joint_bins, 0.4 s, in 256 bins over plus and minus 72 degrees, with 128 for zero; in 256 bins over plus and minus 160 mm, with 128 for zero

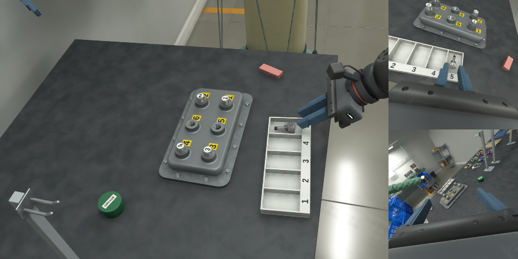R joints 18 24 2 103 -96 71 -34, 813 -269 286, 47 84 -27, 80 -54 -27, 110. L joints 47 48 -65 75 -63 55 -80, 853 300 51, 13 -76 -64, -99 -17 0, 23. Torso joints 836. Camera 1468 388 718, -58 -34 -74, -35 92 -15

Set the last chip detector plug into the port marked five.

128 128 128 128 128 128 128 255 127 125 127 127 127 126 128 52 128
